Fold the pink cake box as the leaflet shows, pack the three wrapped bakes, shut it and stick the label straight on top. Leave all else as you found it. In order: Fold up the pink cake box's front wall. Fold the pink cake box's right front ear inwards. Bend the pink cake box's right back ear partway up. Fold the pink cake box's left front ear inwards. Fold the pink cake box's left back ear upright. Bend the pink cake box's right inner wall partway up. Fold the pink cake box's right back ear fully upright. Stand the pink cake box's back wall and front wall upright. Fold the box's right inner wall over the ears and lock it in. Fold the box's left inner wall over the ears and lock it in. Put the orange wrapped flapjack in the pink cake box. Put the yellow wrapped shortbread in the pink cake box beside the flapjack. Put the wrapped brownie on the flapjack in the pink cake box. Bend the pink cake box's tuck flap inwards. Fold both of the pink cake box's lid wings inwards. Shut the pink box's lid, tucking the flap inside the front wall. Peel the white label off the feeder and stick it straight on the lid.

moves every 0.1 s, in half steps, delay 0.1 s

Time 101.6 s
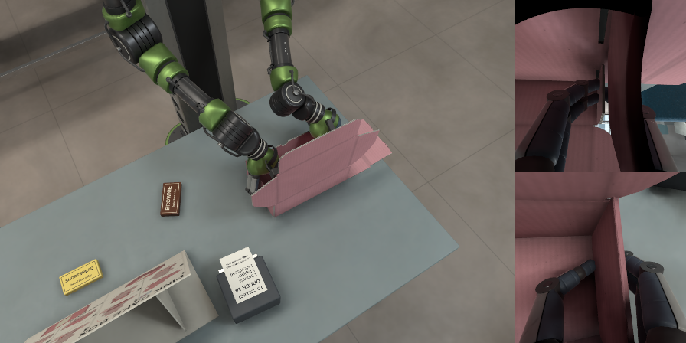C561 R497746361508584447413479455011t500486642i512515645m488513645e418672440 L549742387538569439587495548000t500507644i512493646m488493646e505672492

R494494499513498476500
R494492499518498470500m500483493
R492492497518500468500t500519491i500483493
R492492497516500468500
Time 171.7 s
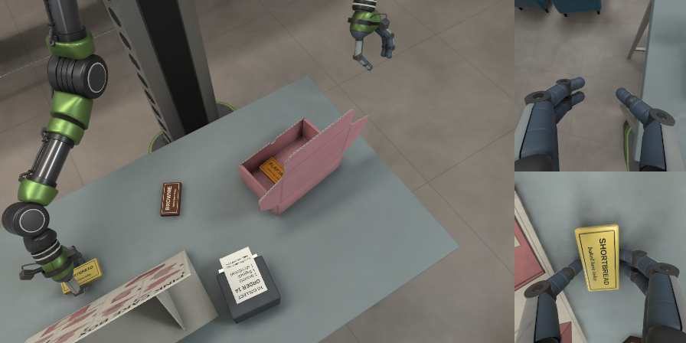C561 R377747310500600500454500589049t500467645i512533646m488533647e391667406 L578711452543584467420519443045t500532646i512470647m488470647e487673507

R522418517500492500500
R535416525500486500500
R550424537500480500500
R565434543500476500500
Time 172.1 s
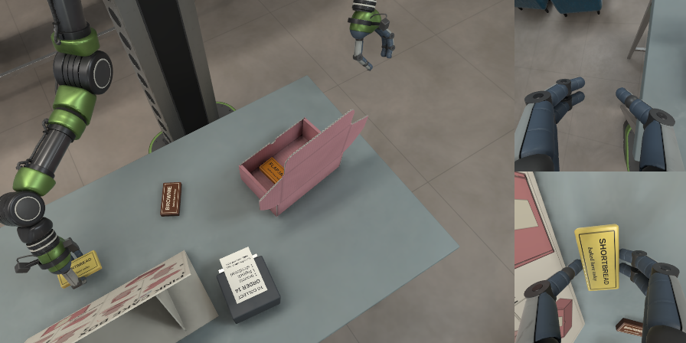C561 R380735313500600500450500586049t500467645i512533646m488533647e392669411 L578711452543584467420519443045t500532646i512470647m488470647e487673507

R581446555500470500500
R595456563500466500500
R606464571500460500500
R613470576502458498500
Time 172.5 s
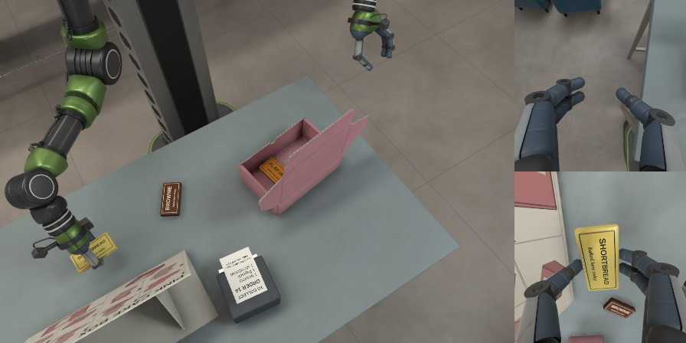C561 R394727321499600499436500577049t500467645i512533646m488533647e396671419 L578711452543584467420519443045t500532646i512470647m488470647e487673507

R619474578502456498500
R619476578502456498500
R621476579500454500500
R620476581500454500500
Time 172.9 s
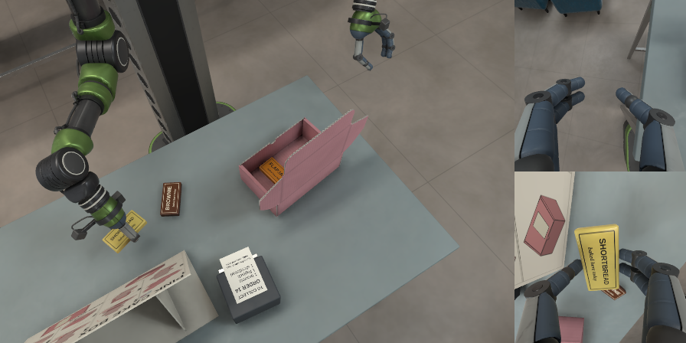C561 R413722333500600500420500559049t500467645i512533646m488533647e399672429 L578711452543584467420519443045t500532646i512470647m488470647e487673507

R620476581500454498500
R621478579500456498500
R621482579502456498500
R621484577500454498500
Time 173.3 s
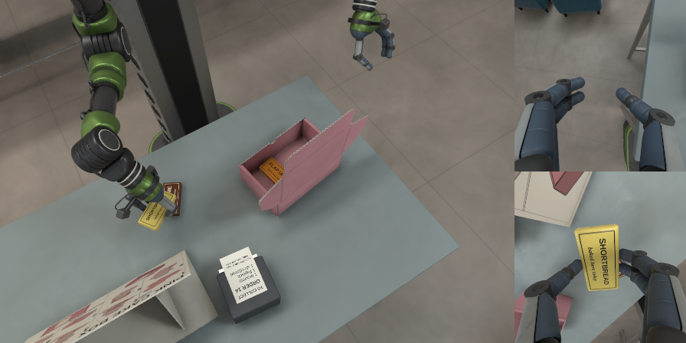C561 R432719345499600499407500537049t500467645i512533646m488533647e399673436 L578711452543584467420519443045t500532646i512470647m488470647e487673507

R623486577502454498500
R623490577500454498500
R625492575500454498500
R625496575500454498500
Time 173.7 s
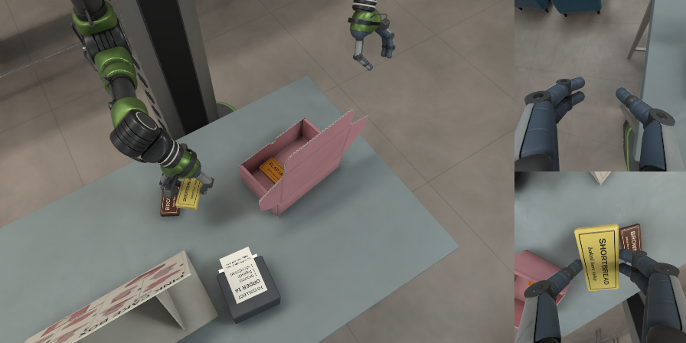C561 R452717357499600499401499512049t500467645i512533646m488533647e399673437 L578711452543584467420519443045t500532646i512470647m488470647e487673507

R625498575502454498500
R627502573502454498500
R627504573502454498500
R630508572500454498500
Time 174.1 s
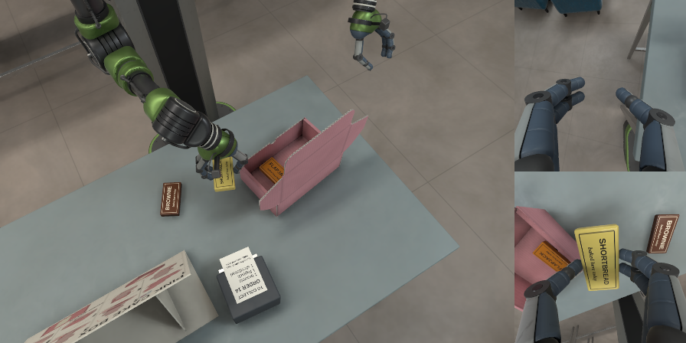C561 R473717369499600500401499487049t500467645i512533646m488533647e401673434 L578711452543584467420519443045t500532646i512470647m488470647e487673507

R630510572500454498500
R630514572500454498500
R630516570500454498500
R630520570500454498500
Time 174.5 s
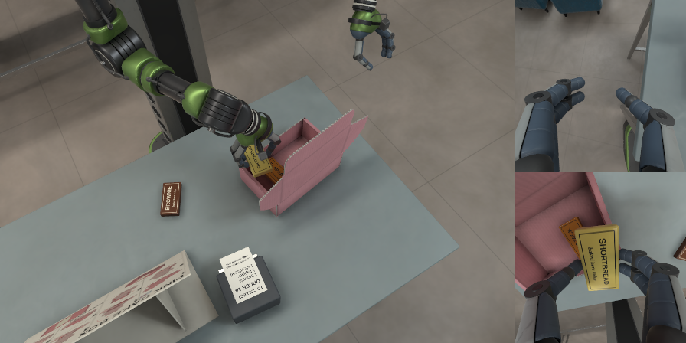C561 R494719380499600499408499462049t500467645i512533646m488533647e409672428 L578711452543584467420519443045t500532646i512470647m488470647e487673507

R632522570500454500500
R625522565502456500500
R590514548502468498500
R549506529
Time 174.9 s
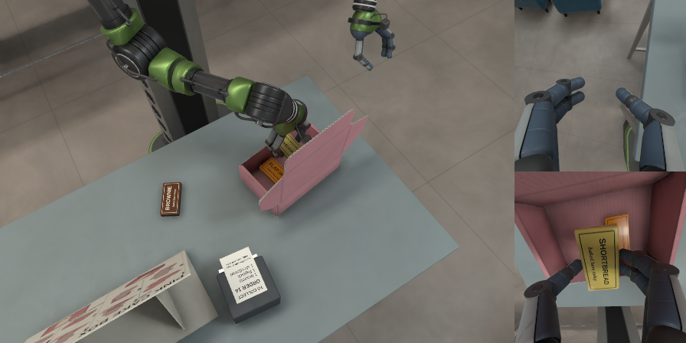C561 R515723390499600499420499440049t500467645i512533646m488533647e424668423 L578711453543584467420519443045t500532646i512470647m488470647e487673507

hold
hold
R498498500
hold
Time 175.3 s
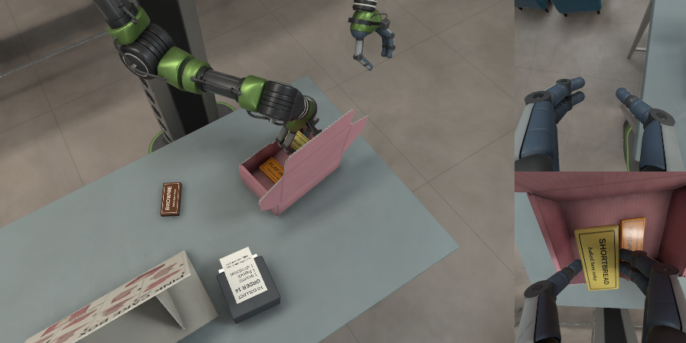C561 R519723393500600500423500436049t500467645i512533646m488533647e428667422 L578711453543584467420519443045t500532646i512470647m488470647e487673507

hold
R498536498
R499574496
R497606496498500500500
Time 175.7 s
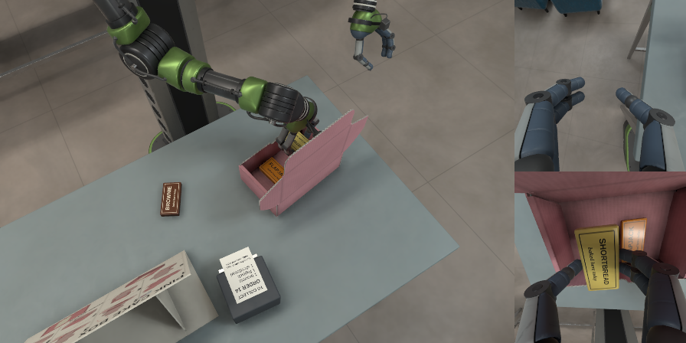C561 R519726393500600500423500436049t500467645i512533646m488533647e429667422 L578711453543584467420519443045t500532646i512470647m488470647e487673507

R497610496
R496586497
R496558499
R496534499
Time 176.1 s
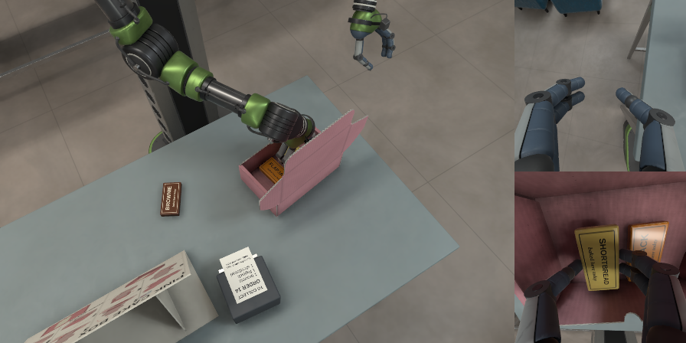C561 R519742392500600500423500436049t500467645i512533646m488533647e431666420 L578711452543584467420519443045t500532646i512470647m488470647e487673507

R498522500
R498512500
hold
hold
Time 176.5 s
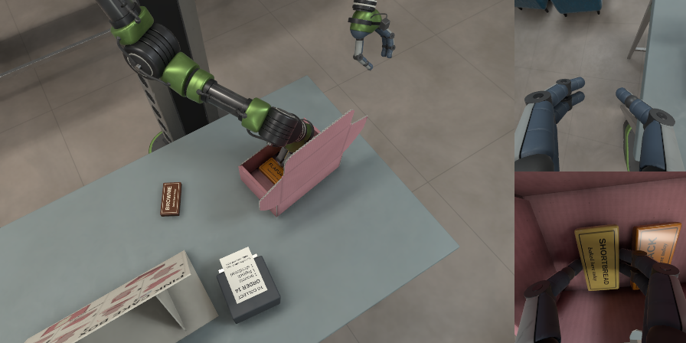C561 R519746392500600499423500436049t500467645i512533646m488533647e432665420 L578711453543584467420519443045t500532646i512470647m488470647e487673507

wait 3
R496500499
hold
hold
R496500499t500502500i500499500m500498500
Rt500501500i500501500m500501500
Rt500498500i500502500m500502500
Rt500497500i500503500m500503500
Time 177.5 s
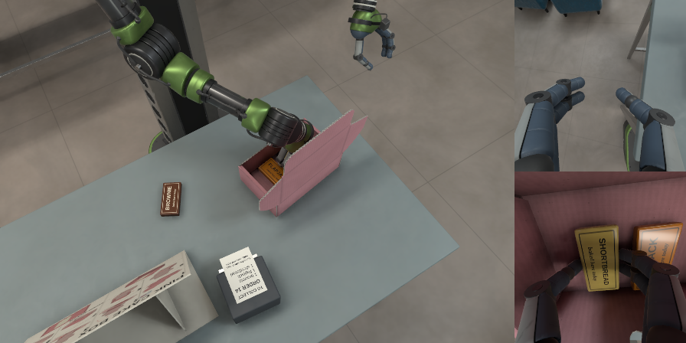C561 R519746392500600499423500436049t500467646i512533646m488533647e432665420 L578711453543584467420519443045t500532646i512470647m488470647e487673507

Rt500497500i500503500m500503500
hold
Ri500502500
Rt500499500m500502500
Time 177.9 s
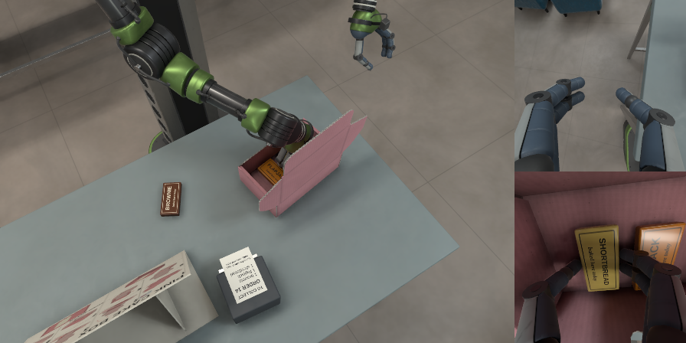C561 R519746392500600499423500436054t500464645i512536646m488536647e432665420 L578711453543584467420519443045t500532646i512470647m488470647e487673507

Rt500499500m500502500
Ri500499500m500502500
Ri500499500m500502500
hold
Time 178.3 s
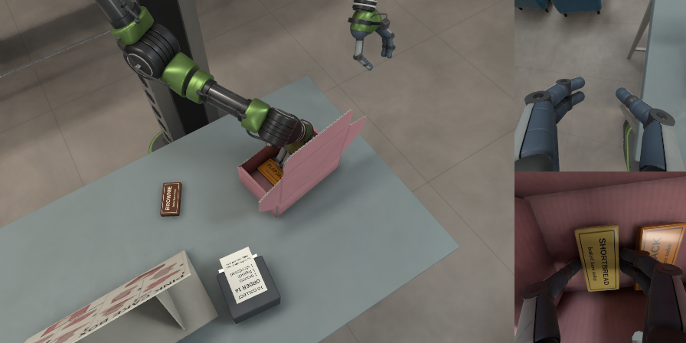C561 R519746392500600499423500436056t500463645i512536646m488537646e432665420 L578711453543584467420519443045t500532646i512470647m488470647e487673507

R498492502
R498480502
R498454502t500499500i500501500m500499500
R498424500
R492404499500502500500
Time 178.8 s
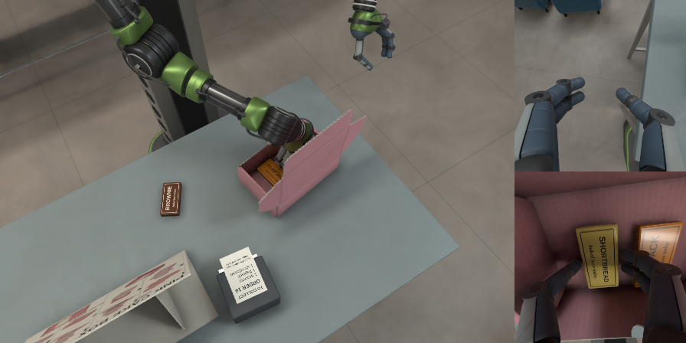C561 R518744392500600499423500436057t500463645i512536646m488538646e431665420 L578711453543584467420519443045t500532646i512470647m488470647e487673507

R482398496
R463410489502508500500
R440428482502514500500
R415452475502520502500
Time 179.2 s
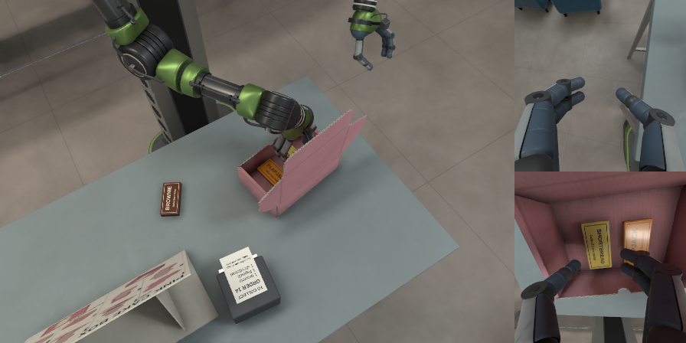C561 R517729391500600499422500437057t500463645i512536646m488537646e427667422 L578711453543584467420519443045t500532646i512470647m488470647e487673507

R395468468502526502500
R382482462502528502500
R376490461502528502500
R374496461502528502500
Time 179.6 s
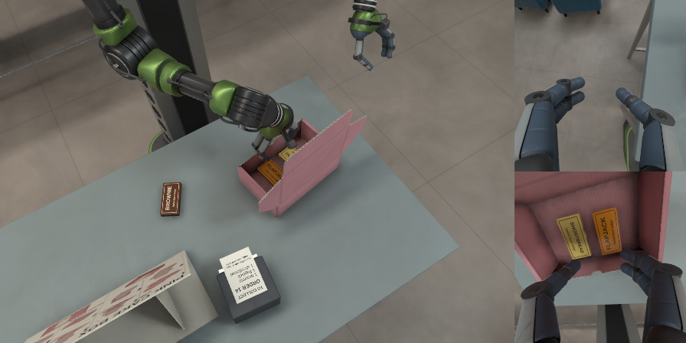C561 R502722386500600501415500448057t500463645i512536646m488537646e416671426 L578711453543584467420519443045t500532646i512470647m488470647e487673507

R376500461502528502500
R376504461502528502500
R376506461502528502500
R376510461501528504500
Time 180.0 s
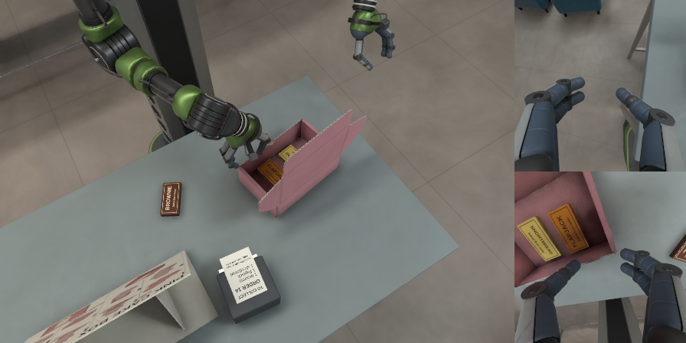C561 R482722380500600502408500462057t500463645i512536646m488537646e404672432 L578711453543584467420519443045t500532646i512470647m488470647e487673507

R376514461499526504500
R376518461499526504500
R376522461499524504500
R378524462501524504500
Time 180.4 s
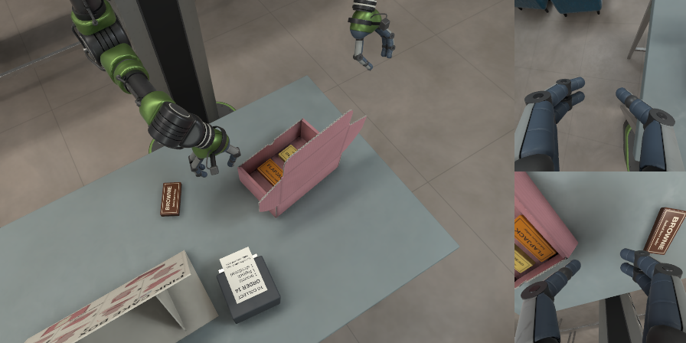C561 R462724374499600503403499476057t500463645i512536646m488537646e398673440 L578711452543584467420519443045t500532646i512470647m488470647e487673507

R378528462501524504500
R378530462501524504500
R378530462501524504500
R397524468499520504500
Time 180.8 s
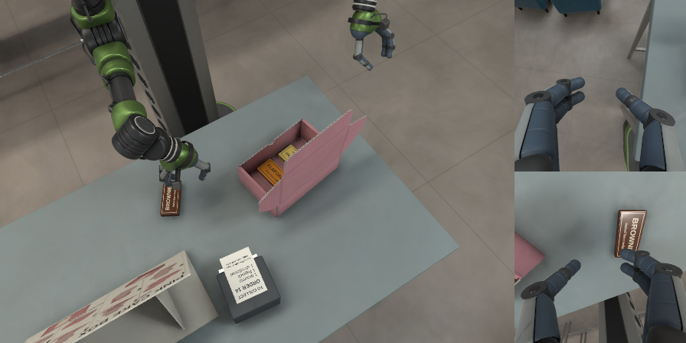C561 R443728368498600504401498489057t500463645i512536646m488537646e397672444 L578711452543584467420519443045t500532646i512470647m488470647e487673507

R434516481499514504500
hold
R490502499
hold
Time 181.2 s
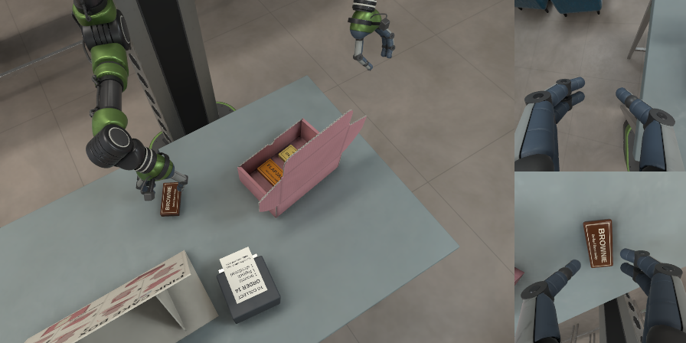C561 R430731364497600505400497499057t500463645i512536646m488537646e398672445 L578711452543584467420519443045t500532646i512470647m488470647e487673507

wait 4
R500498500
hold
hold
hold
R500528502501500496500t500495500i500504500m500504500
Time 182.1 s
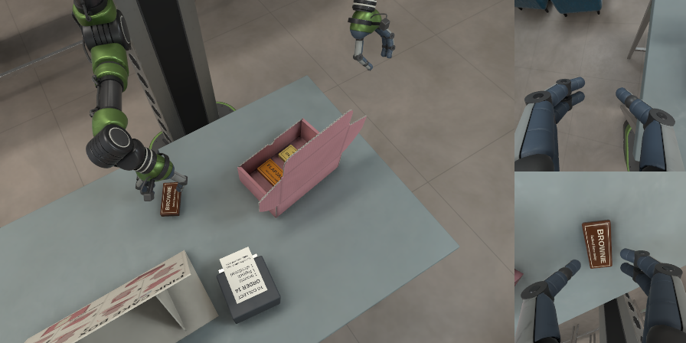C561 R430731363496600505400496499057t500463645i512536646m488537646e398672445 L578711452543584467420519443045t500532646i512470647m488470647e487673507

R498554502501500494500t500494500i500506500m500505500
R498570502501500492500t500495500
R498566502i500503500
R498558502
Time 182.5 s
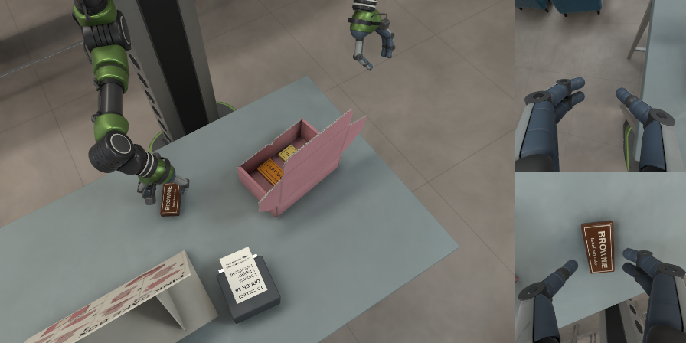C561 R430738364498600506400499499066t500458645i512541646m488541646e398672445 L578711452543584467420519443045t500532646i512470647m488470647e487673507

R498548502
R498532500
hold
hold
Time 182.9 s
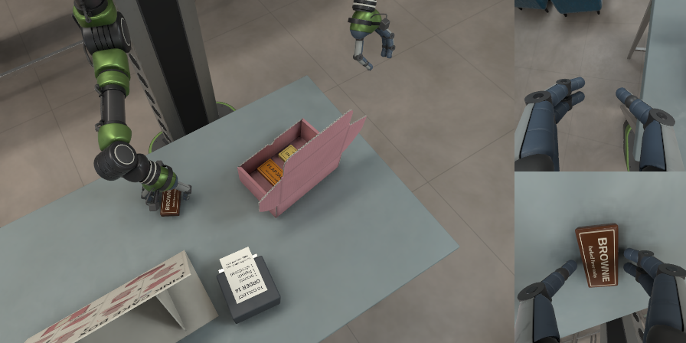C561 R430746364500600506400500499068t500457645i512542646m488542646e398672444 L578711452543584467420519443045t500532646i512470647m488470647e487673507

R500500502
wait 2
Ri500500501
Rt500504500i500496501m500496500
Rt500505500i500495500m500495500
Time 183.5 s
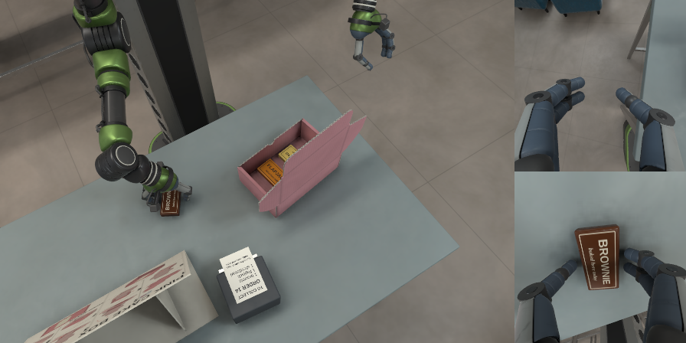C561 R430747364500600505400500499068t500457645i512542646m488542646e398672443 L578711452543584467420519443045t500532646i512470647m488470647e487673507

Rt500505500i500495500m500495500
Rt500505500i500495500m500495500
Rt500505500i500495500m500495500
Rt500505500i500495500m500495500
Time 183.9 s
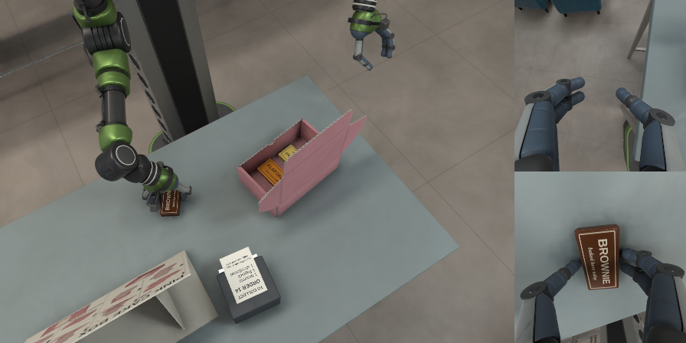C561 R430747364500600505400500499059t500462645i512539646m488537646e398672444 L578711452543584467420519443045t500532646i512470647m488470647e487673507

Rt500505500i500495500m500495500
Rt500505500i500495500m500495500
Rt500499500i500495500m500501500
Rt500499500i500495500
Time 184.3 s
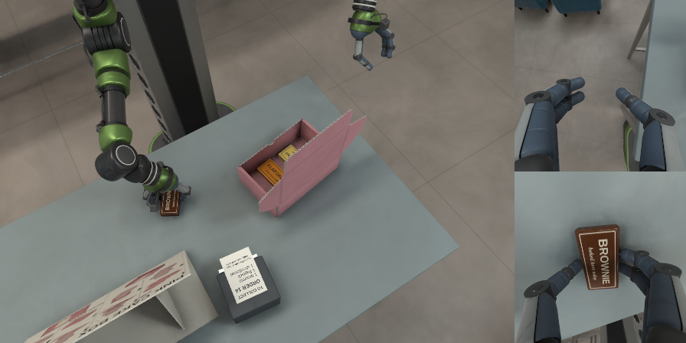C561 R430747364500600505400500499050t500467646i512535646m488533647e398672444 L578711452543584467420519443045t500532646i512470647m488470647e487673507

Ri500495500
Ri500495500
Ri500499500
Rt500504500i500499500m500497500
hold
Ri500498500
Rt500503499i500497500
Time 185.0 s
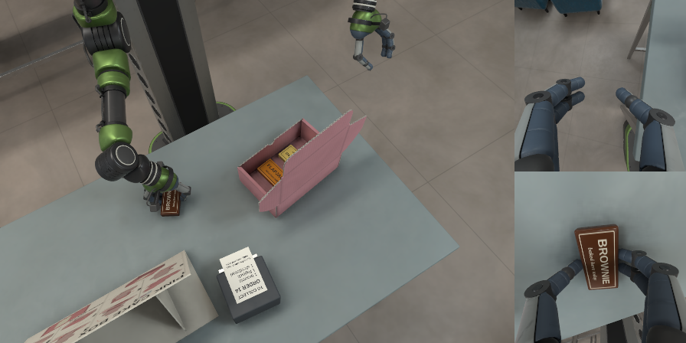C561 R430747364500600505400500499049t500467646i512533647m488533647e398672444 L578711452543584467420519443045t500532646i512470647m488470647e487673507

Rm500497500
hold
hold
R504470503
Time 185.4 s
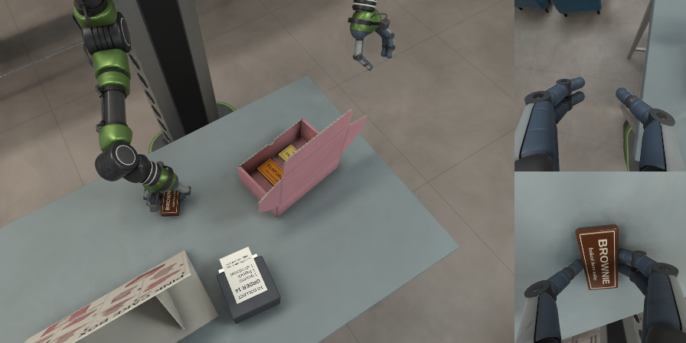C561 R430747364500600505400500499047t500468645i512532647m488532647e398672444 L578711452543584467420519443045t500532646i512470647m488470647e487673507

R510438503500498498500
R523414507500494498500
R537408513500490498500
R562420520500484500500
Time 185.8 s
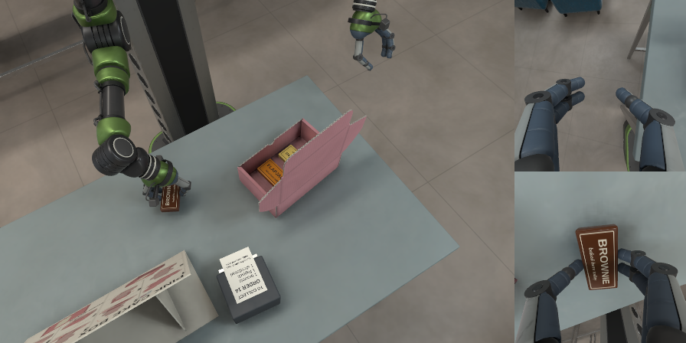C561 R432738364500600505400500497047t500468645i512532647m488532647e398672445 L578711452543584467420519443045t500532646i512470647m488470647e487673507

R585432525500478500500
R603444530500474500500
R611452533500472500500
R613458533500472498500
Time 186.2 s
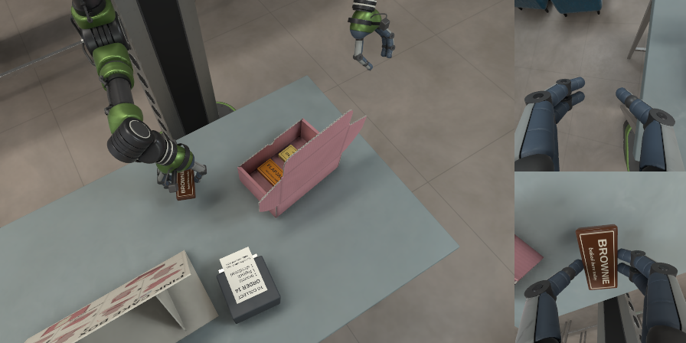C561 R445727368499600505401500485047t500468645i512532647m488532647e397672443 L578711452543584467420519443045t500532646i512470647m488470647e487673507

R612464535500472498500
R614470535500472498500
R616476536500472498500
R618482536500472498500
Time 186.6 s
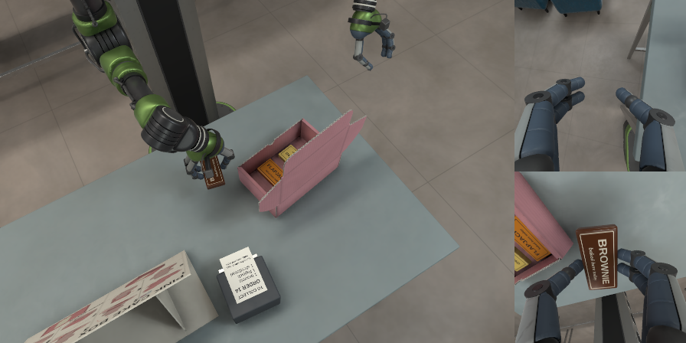C561 R464722373498600504405500470046t500468645i512531647m488532647e399673437 L578711452543584467420519443045t500532646i512470647m488470647e487673507

R618486536500470498500
R618492536502470498500
R618498536502470498500
R620504536502470498500
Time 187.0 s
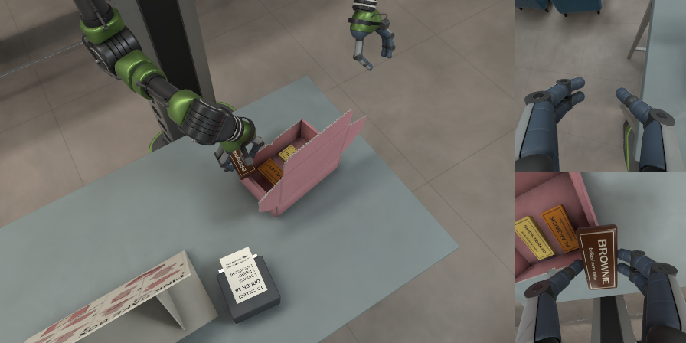C561 R483720378497600504411500455046t500468645i512531647m488532647e406672430 L578711452543584467420519443045t500532646i512470647m488470647e487673507

R622510536500470500500
R622516536500470500500
R616518536500472498500
R583514525500480498500
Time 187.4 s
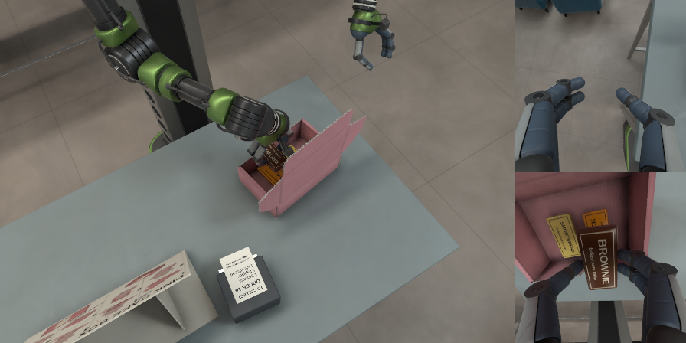C561 R503722384496600504420499440046t500468645i512531647m488532647e419669422 L578711452543584467420519443045t500532646i512470647m488470647e487673507

R546508516
R515502506
Rt500503500i500497499m500498499
hold
